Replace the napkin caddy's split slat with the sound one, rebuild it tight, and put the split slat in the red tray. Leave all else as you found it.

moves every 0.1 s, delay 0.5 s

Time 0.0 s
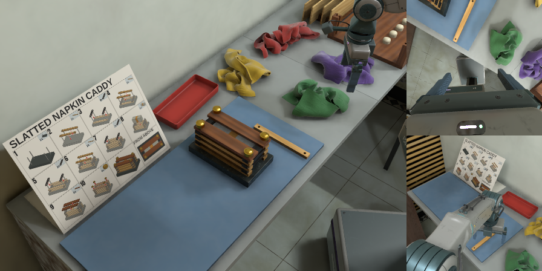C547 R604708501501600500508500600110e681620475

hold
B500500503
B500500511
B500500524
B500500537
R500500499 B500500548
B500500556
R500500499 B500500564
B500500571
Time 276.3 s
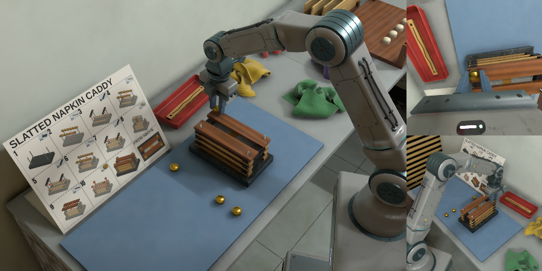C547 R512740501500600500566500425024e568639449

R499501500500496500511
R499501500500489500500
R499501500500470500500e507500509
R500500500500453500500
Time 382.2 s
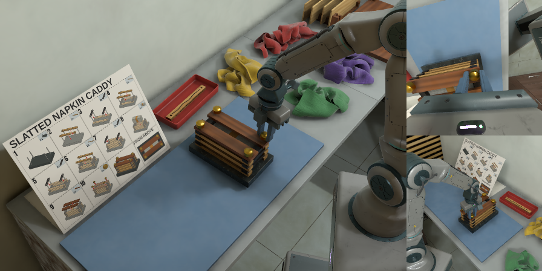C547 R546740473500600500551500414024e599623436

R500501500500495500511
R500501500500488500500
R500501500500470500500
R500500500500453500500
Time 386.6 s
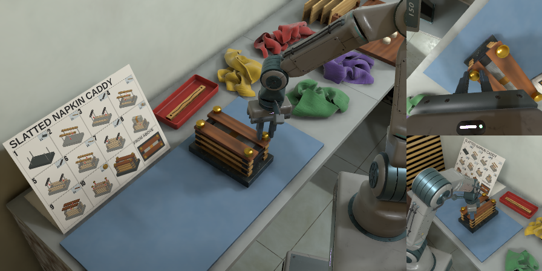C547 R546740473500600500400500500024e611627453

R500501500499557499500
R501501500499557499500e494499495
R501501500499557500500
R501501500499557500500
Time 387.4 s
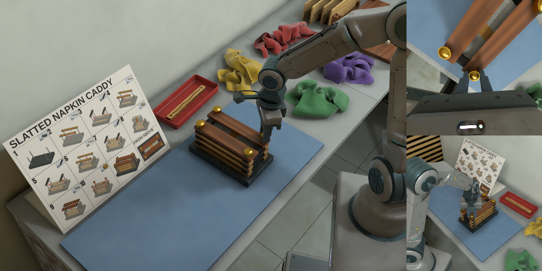C547 R545740473500600501499499600024e605624443

R501501499499556500500
R500501499499556500500e498500500
R500501499499557500500
R500501499499557501500
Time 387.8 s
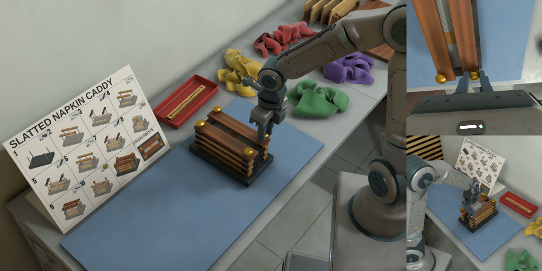C547 R545740473500600501580500560024e602624439

R500501499499557501500
R500502499499557501500
R500502500499557501500
R500502500499553500500
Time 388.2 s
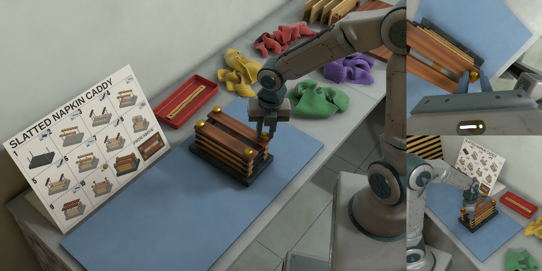C547 R546740473501600501598500481024e601623438

R500502500499534500500
hold
hold
hold
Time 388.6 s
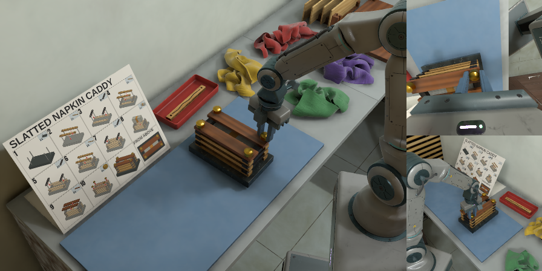C547 R546740473500600501552500414024e599623436

R500501500500496500511
R500501500500489500500
R500501500500470500500
R500501500500453500500
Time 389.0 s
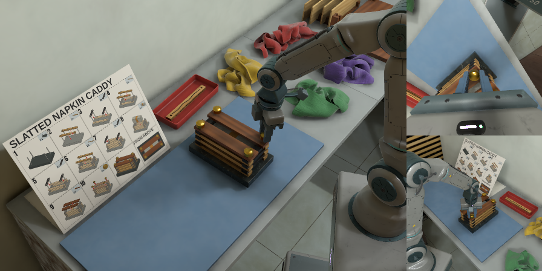C547 R546740473500600500524500403024e599623435

R500500500500445500500e505501507
R499500500500443500500
R500500500500443500500
R500500500501443500500
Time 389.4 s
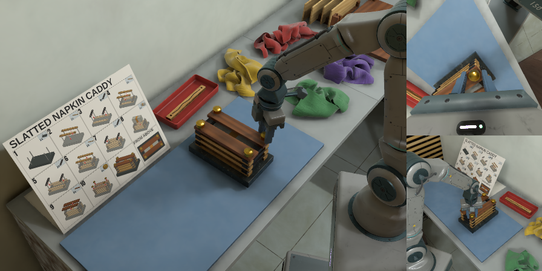C547 R546741473500600500543500410035e599623435

R500500500501443500500
R500500500500443500500
R500500500500443500500
R500500500500443500500
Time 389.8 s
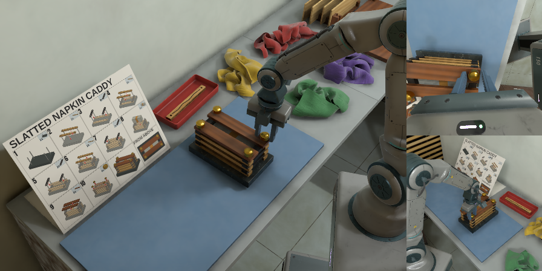C547 R546741473500600500592500460035e600623437

R500500500501443500500e506501508
R500500500501443500500
R500499500500443500500
R500499499500443500500
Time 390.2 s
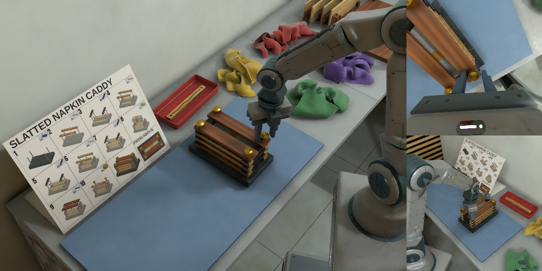C547 R546741473500600500586500550035e602624439

R500500500501444501500
R500500500501443501500
R500500500501443500500e507503512
R500500500501443500500
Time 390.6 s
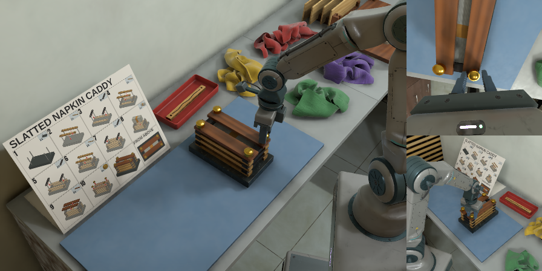C547 R546741473500600500531500595035e603624441

R500500500500443500500
R500500499501443500500
R499500500501444500500
R500500500501444500500e513508521
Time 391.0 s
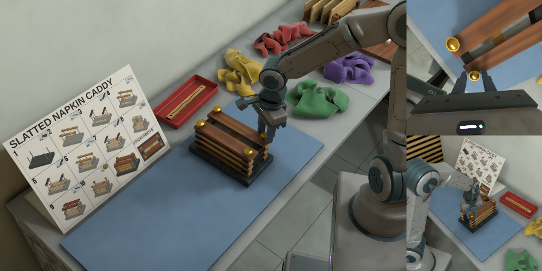C547 R546741473499600500450500587035e606624444

R500500500500443500500
R501500500500443501500
R500499500500444501500
R500499500501448500500
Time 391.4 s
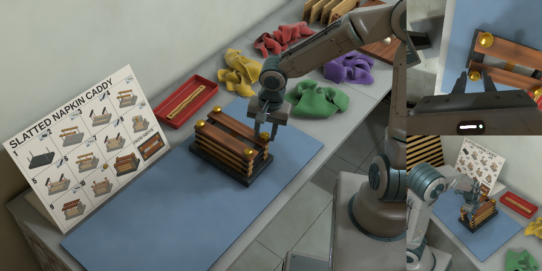C547 R545741473500600500401500511035e610627451

R500500500501466500500
hold
hold
hold
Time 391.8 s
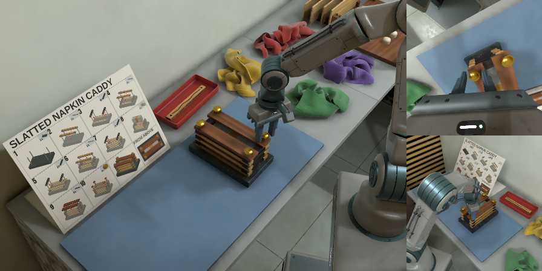C547 R546741473500600500419500442035e615630460

R500500500500504500465
R500500500500511500500
R500500500499529500500
R499500500499546500500
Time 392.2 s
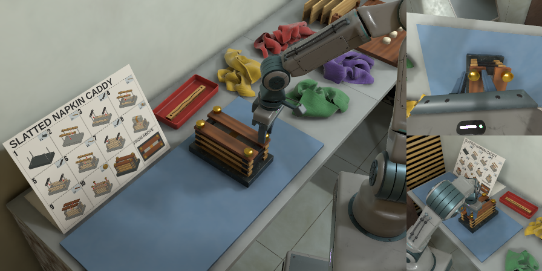C547 R546741473500600500448500414035e619634467

R499500500499555500500
R500501500499557500500
R500501500499557500500
R500501500499556499500
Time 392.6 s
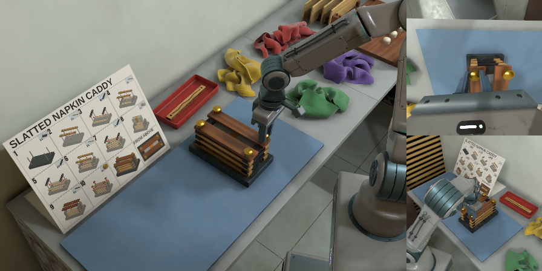C547 R546741473500600500432500427024e617632464

R500501500499556499500
R500501500499557499500e491496487
R500501500499557499500
R500501500499556499500
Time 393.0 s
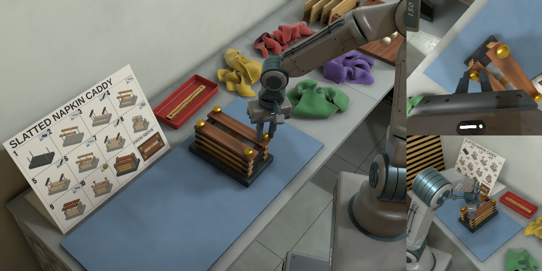C547 R546741473500600500400500499024e611627453

R501501500499556499500
R501501500499557499500
R501501500499557500500
R501501500499556500500e496499497
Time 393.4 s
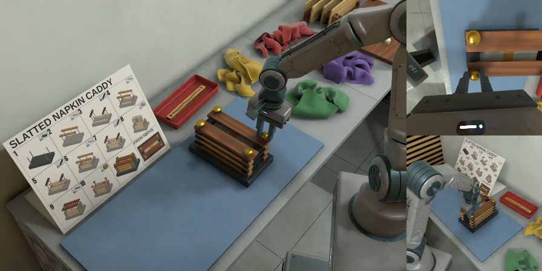C547 R545741473499600500432500574024e607625446

R501501500498556500500
R501501500498557500500
R501501499498557500500
R501501499499557500500
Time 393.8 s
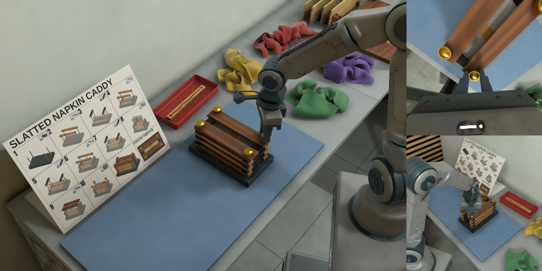C547 R545741473500600501509499600024e604624441

R501501499499556500500
R501501499498556500500
R500501499498557500500
R500501499499554500500
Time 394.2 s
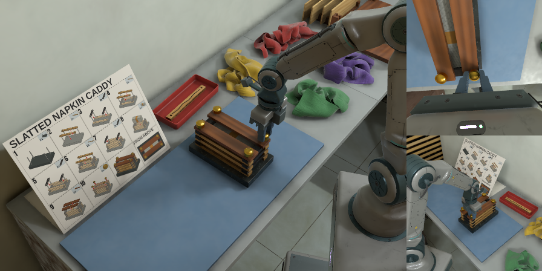C547 R545741473500600501573500569024e602624440

R500501499499534500500e500501501
R500501499500513500500
hold
hold
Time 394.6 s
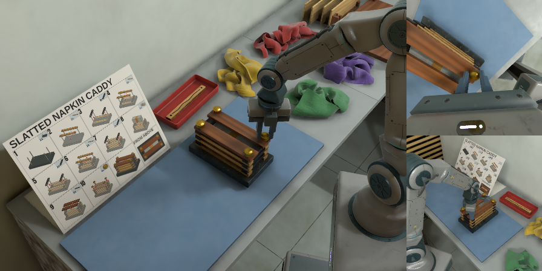C547 R546741473500600500598500483024e600623437

R500501500500514500500
R500501500499526500500
R500501500499521500500
hold
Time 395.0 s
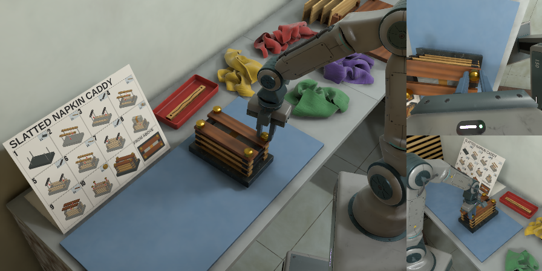C547 R546741473500600500589500454024e600623437

R500501499500502500500
hold
hold
R500501499500514500500
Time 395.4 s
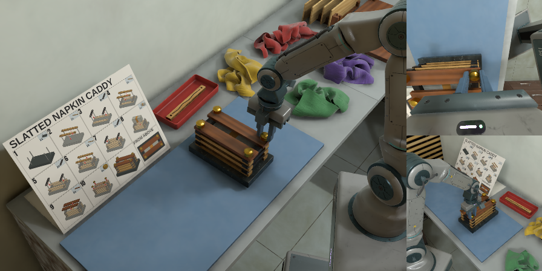C547 R546741473500600500575500434024e599623436

R500501500500526500500
R500501500500521500500
hold
hold
R500501500500501500500
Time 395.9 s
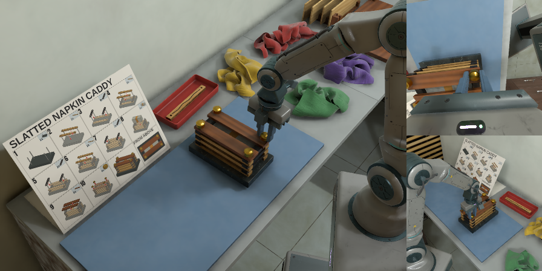C547 R546741473500600500573500431024e599623436

R500501500500501500540
R500501500500501500540
R499501500500500500531
hold
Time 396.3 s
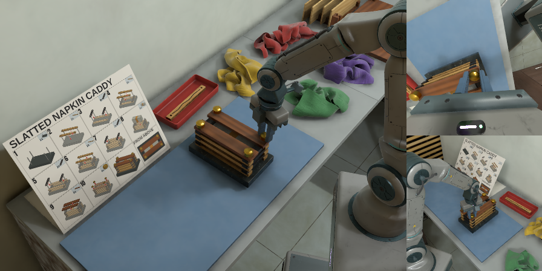C547 R546741473500600500555500416024e599623436

R500498500
R500487500
R501473499
R505460496
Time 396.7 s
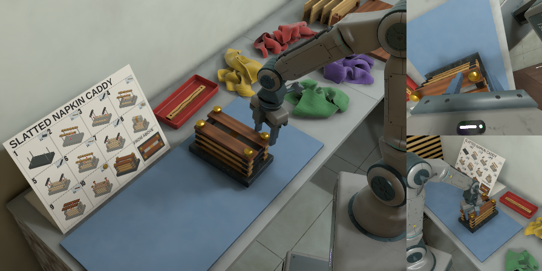C547 R546741473500600500554500416070e599623436

R511454492
R520456485
R527463479
R527474479
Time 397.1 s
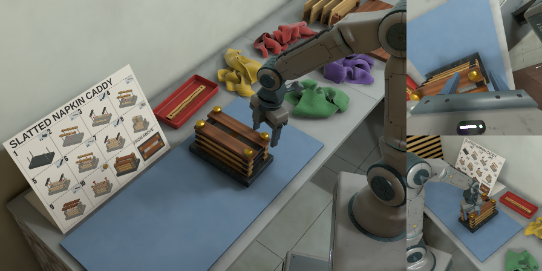C547 R545739473500600500554500416070e600623435

R522485483
R512494490
R505498496
hold
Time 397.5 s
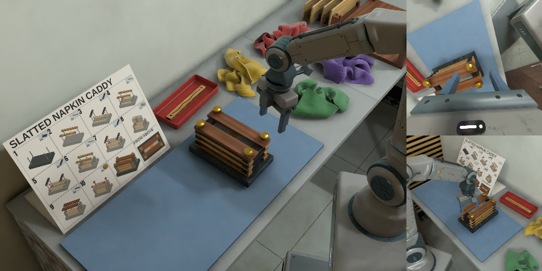C547 R552719468500600500554500416070e613620416

hold
hold
hold
hold
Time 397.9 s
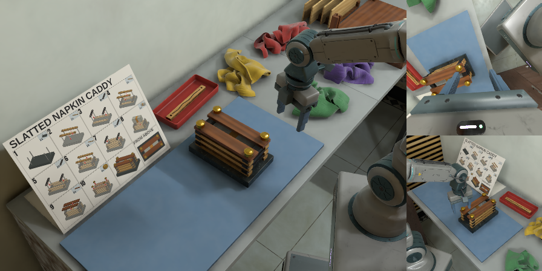C547 R559713462500600500554500416070e619620408

hold
hold
hold
hold
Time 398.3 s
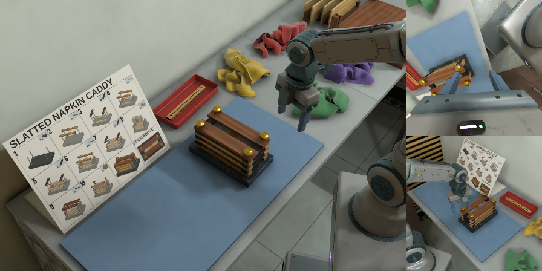C547 R559713462500600500554500416070e619620408

hold
hold
hold
hold
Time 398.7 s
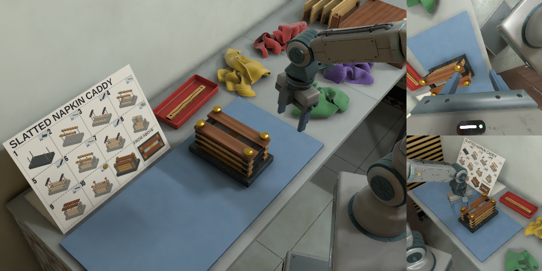C547 R559713462500600500554500416070e619620408

hold
hold
hold
hold
